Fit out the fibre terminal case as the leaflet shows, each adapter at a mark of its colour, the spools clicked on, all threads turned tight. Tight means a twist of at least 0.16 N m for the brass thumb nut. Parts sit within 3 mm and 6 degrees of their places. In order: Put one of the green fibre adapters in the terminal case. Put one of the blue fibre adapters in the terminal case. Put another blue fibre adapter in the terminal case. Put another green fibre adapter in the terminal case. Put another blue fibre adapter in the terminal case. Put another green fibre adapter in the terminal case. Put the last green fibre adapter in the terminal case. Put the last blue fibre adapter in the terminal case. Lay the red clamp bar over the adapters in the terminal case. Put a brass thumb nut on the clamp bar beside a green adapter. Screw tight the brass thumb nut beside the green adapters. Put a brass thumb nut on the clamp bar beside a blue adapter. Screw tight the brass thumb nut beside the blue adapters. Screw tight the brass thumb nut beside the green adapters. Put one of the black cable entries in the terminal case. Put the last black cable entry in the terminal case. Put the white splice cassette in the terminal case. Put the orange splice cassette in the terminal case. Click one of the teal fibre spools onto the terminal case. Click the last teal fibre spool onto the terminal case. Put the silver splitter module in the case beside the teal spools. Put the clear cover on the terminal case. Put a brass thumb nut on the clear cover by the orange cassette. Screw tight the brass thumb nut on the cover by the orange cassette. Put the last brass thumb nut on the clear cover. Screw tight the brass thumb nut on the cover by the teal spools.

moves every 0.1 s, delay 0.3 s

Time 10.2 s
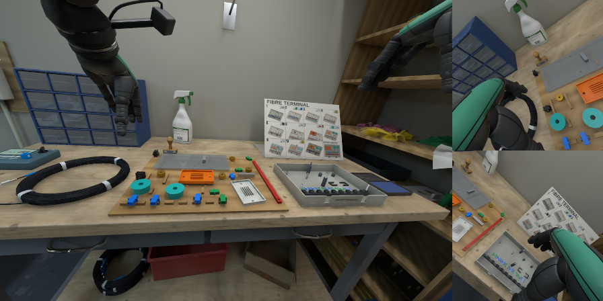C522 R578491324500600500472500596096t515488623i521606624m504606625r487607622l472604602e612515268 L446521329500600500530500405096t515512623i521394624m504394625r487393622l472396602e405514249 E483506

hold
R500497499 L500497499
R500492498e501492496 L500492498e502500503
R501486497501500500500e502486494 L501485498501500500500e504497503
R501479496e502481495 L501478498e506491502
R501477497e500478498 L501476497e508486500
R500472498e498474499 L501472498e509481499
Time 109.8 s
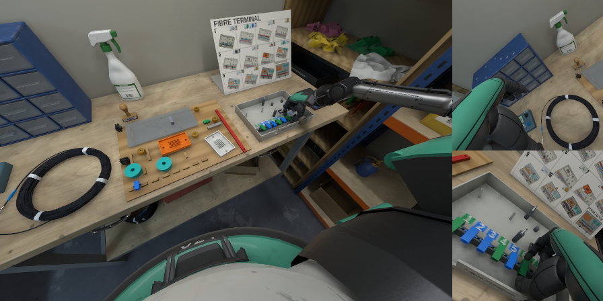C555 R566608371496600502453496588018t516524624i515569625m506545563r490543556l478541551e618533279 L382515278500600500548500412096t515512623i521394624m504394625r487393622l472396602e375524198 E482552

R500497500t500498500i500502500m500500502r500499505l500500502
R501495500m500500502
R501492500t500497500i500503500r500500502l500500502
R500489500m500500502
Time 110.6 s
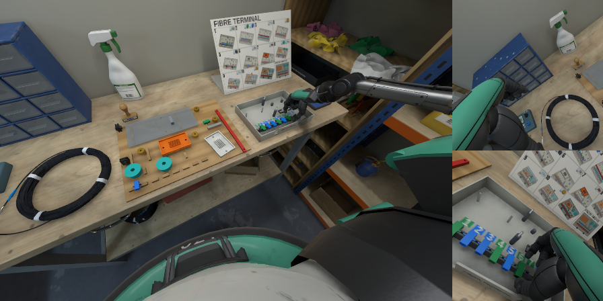C555 R566604371496600502453496588023t515521624i515573625m506544572r490540566l478539557e618532278 L382515278500600500548500412096t515512623i521394624m504394625r487393622l472396602e375524198 E482552

R450483497
R443493497499499499500t500503500i500496500
R442498497499499499500t500503499i501496499e483503531
R442500497499498499500t499500500i500499500
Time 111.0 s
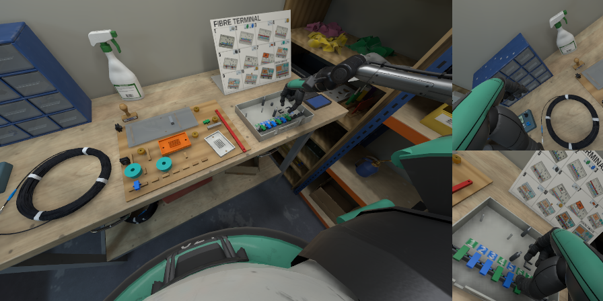C555 R559594370496600502452496588014t515526624i515568625m507543574r490540566l479539560e618532279 L382515278500600500548500412096t515512623i521394624m504394625r487393622l472396602e375524198 E482552

R442499497t500502499i500496499
R443501496500499499500t501508498i501491498m500500497r500500497l500500498
R443500497500499499500t500500501i500501500m500501500r501500500l500499500
R443500497t500501500i500499500r500500499e467503532
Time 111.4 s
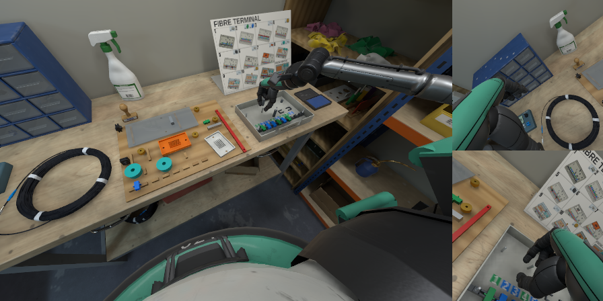C555 R532592369497600501451498587009t515529624i516564625m507543574r490540566l479539560e611533290 L382515278500600500548500412096t515512623i521394624m504394625r487393622l472396602e375524198 E482552

R442500497500499499500t499495502i499506502m500500502r500500501l500500501
R442499497500499499500i499503501
R444503497500499499500r500500501
R447511497500499499500
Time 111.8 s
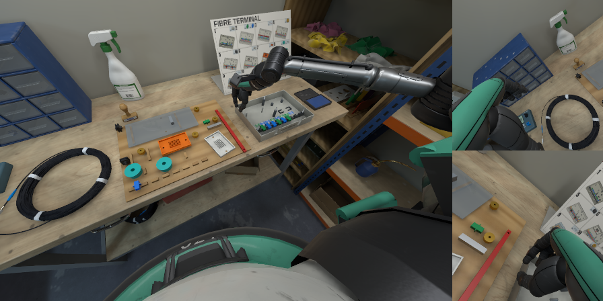C555 R511592367498600501450499587006t516532624i516561625m507544574r491540565l479539559e599536304 L382515278500600500548500412096t515512623i521394624m504394625r487393622l472396602e375524198 E482552

R458519498e463508516
R475526498e477509508
R491523499
R498513499
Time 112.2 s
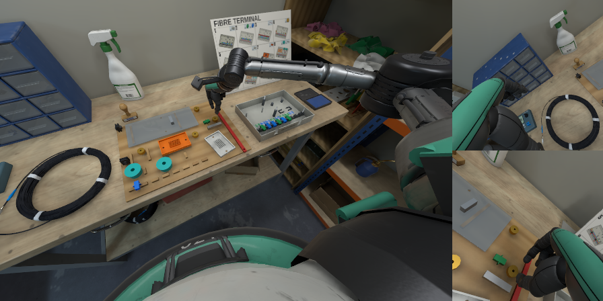C555 R488594366500600500449500586010t515529625i515564626m507543575r490540566l478539560e581538315 L382515278500600500548500412096t515512623i521394624m504394625r487393622l472396602e375524198 E482552

hold
hold
hold
R500507501
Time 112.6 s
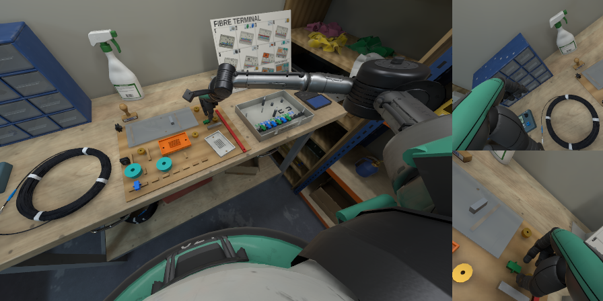C555 R481602365500600500449500586010t515529625i515564626m507543575r490540566l478539560e574541317 L382515278500600500548500412096t515512623i521394624m504394625r487393622l472396602e375524198 E482552

R500514501
R500516501
R499513500
R500508500
hold
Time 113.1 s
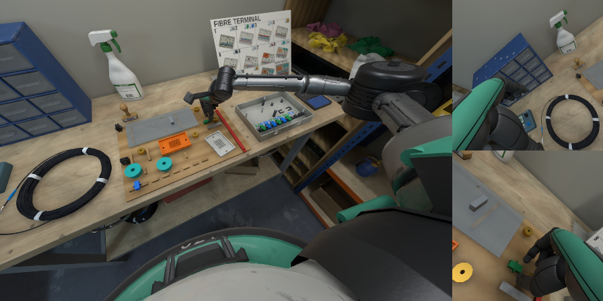C555 R481604365500600500449500586010t515529625i515564626m507543575r490540566l478539560e574543317 L382515278500600500548500412096t515512623i521394624m504394625r487393622l472396602e375524198 E482552

hold
Rt500505500i500497500
Rt500507500i501495500
Ri501494500
